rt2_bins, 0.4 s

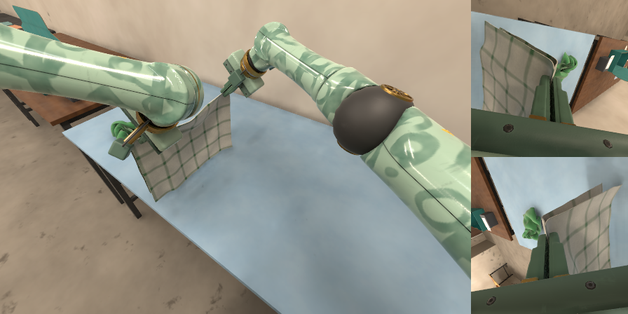R 737 29 257, 40 56 -73, -43 -58 -69, 2. L 504 210 265, 41 58 -71, 42 57 71, 2. Base. Head 0 45. Camera 160 0 544, 71 0 -71, 0 -100 0

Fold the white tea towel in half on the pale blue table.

0 128 128 128 128 128 128 253 128 128 128 128 128 128 253 128 128 128 128 128
